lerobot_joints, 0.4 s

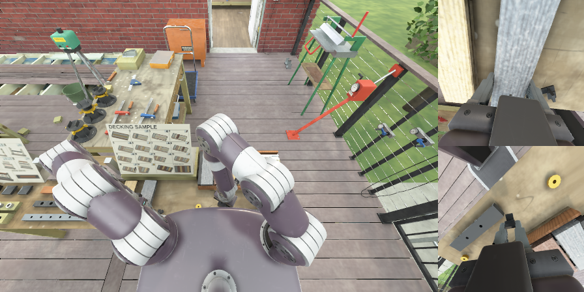R joints -43 50 18 130 0 -18 -107, 229 -26 93, 1 1 -100, 49 87 1, 20. L joints 53 52 38 101 0 -10 -55, 222 404 21, 0 0 -100, -4 -100 0, 68. Torso joints 871. Base. Head 0 55. Camera 10 3 896, 58 0 -82, 0 -100 0
{"right_j1.pos": -43.3, "right_j2.pos": 49.9, "right_j3.pos": 17.9, "right_j4.pos": 130.0, "right_j5.pos": -0.3, "right_j6.pos": -18.5, "right_j7.pos": -106.7, "right_grip.pos": 21, "left_j1.pos": 52.6, "left_j2.pos": 51.9, "left_j3.pos": 38.0, "left_j4.pos": 100.5, "left_j5.pos": 0.3, "left_j6.pos": -10.5, "left_j7.pos": -55.3, "left_grip.pos": 72, "t1.pos": 870.7, "forward.pos": 0.0, "left.pos": 0.0, "turn_left.pos": 0.0, "pan.pos": 0.0, "tilt.pos": 54.9}

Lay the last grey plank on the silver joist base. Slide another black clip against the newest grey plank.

{"right_j1.pos": -30.2, "right_j2.pos": 48.2, "right_j3.pos": 18.6, "right_j4.pos": 131.7, "right_j5.pos": 0.4, "right_j6.pos": -18.6, "right_j7.pos": -103.2, "right_grip.pos": 0, "left_j1.pos": 50.3, "left_j2.pos": 37.4, "left_j3.pos": 37.7, "left_j4.pos": 112.8, "left_j5.pos": -0.5, "left_j6.pos": -8.2, "left_j7.pos": -52.3, "left_grip.pos": 61, "t1.pos": 870.8, "forward.pos": -0.2, "left.pos": 0.1, "turn_left.pos": 0.0, "pan.pos": -0.1, "tilt.pos": 54.9}
